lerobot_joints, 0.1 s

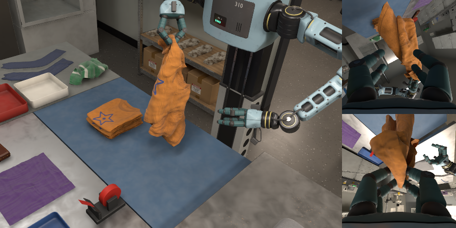R joints 148 24 -126 110 -49 43 103, 458 9 522, 31 39 -87, -78 62 0, 0, tips 18 -10 129, 19 6 127, -19 9 128, -19 -8 129. L joints 75 89 -118 110 6 44 -71, 389 228 298, 35 -91 -24, 87 22 44, 57, tips 19 36 131, 19 -37 131, -19 -37 131, -19 37 131. Torso joints 886. Base. Camera 1217 715 994, -59 -53 -60, -70 71 7
{"right_j1.pos": 147.5, "right_j2.pos": 24.3, "right_j3.pos": -126.3, "right_j4.pos": 109.9, "right_j5.pos": -48.7, "right_j6.pos": 43.1, "right_j7.pos": 102.6, "right_grip.pos": 0, "right_thumb_x.pos": 17.7, "right_thumb_y.pos": -10.5, "right_thumb_z.pos": 128.8, "right_index_x.pos": 18.6, "right_index_y.pos": 5.6, "right_index_z.pos": 127.3, "right_middle_x.pos": -18.6, "right_middle_y.pos": 8.8, "right_middle_z.pos": 128.5, "right_ring_x.pos": -18.6, "right_ring_y.pos": -8.0, "right_ring_z.pos": 128.7, "left_j1.pos": 74.7, "left_j2.pos": 88.9, "left_j3.pos": -118.0, "left_j4.pos": 110.1, "left_j5.pos": 6.3, "left_j6.pos": 44.2, "left_j7.pos": -71.3, "left_grip.pos": 51, "left_thumb_x.pos": 18.9, "left_thumb_y.pos": 36.4, "left_thumb_z.pos": 131.5, "left_index_x.pos": 18.6, "left_index_y.pos": -36.8, "left_index_z.pos": 131.3, "left_middle_x.pos": -18.6, "left_middle_y.pos": -37.1, "left_middle_z.pos": 131.3, "left_ring_x.pos": -18.6, "left_ring_y.pos": 37.0, "left_ring_z.pos": 131.1, "t1.pos": 886.0, "forward.pos": 0.0, "left.pos": 0.0, "turn_left.pos": 0.0}

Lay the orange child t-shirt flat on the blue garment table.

{"right_j1.pos": 148.2, "right_j2.pos": 23.7, "right_j3.pos": -126.3, "right_j4.pos": 110.4, "right_j5.pos": -50.2, "right_j6.pos": 43.1, "right_j7.pos": 107.0, "right_grip.pos": 0, "right_thumb_x.pos": 18.4, "right_thumb_y.pos": 13.7, "right_thumb_z.pos": 114.7, "right_index_x.pos": 18.6, "right_index_y.pos": -26.0, "right_index_z.pos": 104.4, "right_middle_x.pos": -18.6, "right_middle_y.pos": -24.9, "right_middle_z.pos": 104.2, "right_ring_x.pos": -18.6, "right_ring_y.pos": 25.9, "right_ring_z.pos": 103.4, "left_j1.pos": 71.5, "left_j2.pos": 87.2, "left_j3.pos": -120.3, "left_j4.pos": 109.1, "left_j5.pos": 15.8, "left_j6.pos": 44.0, "left_j7.pos": -71.7, "left_grip.pos": 52, "left_thumb_x.pos": 18.8, "left_thumb_y.pos": 36.6, "left_thumb_z.pos": 131.5, "left_index_x.pos": 18.6, "left_index_y.pos": -37.3, "left_index_z.pos": 131.3, "left_middle_x.pos": -18.6, "left_middle_y.pos": -37.5, "left_middle_z.pos": 131.3, "left_ring_x.pos": -18.6, "left_ring_y.pos": 37.3, "left_ring_z.pos": 131.1, "t1.pos": 885.5, "forward.pos": 0.0, "left.pos": 0.1, "turn_left.pos": 0.0}
